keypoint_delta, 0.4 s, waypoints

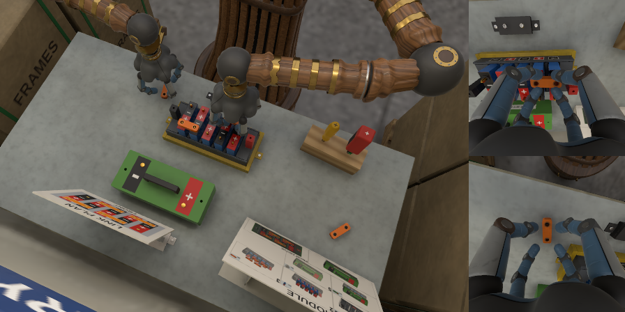R -237 1031 594, 0 100 0, 57 0 -82, 53, tips 0 -36 179, 36 0 179, 0 37 179, -36 0 179. L 7 934 421, 1 100 0, 94 -1 35, 32, tips 0 25 179, 26 1 178, 1 -27 178, -26 -1 178. Base. Camera 1897, 0 95 31, 100 0 0

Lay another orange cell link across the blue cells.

R500528500502500496497499503t500500500i500500500m500500500r500500500 L500515500486500495514499505t499494497i494497497m504505498r508505496 B500500500
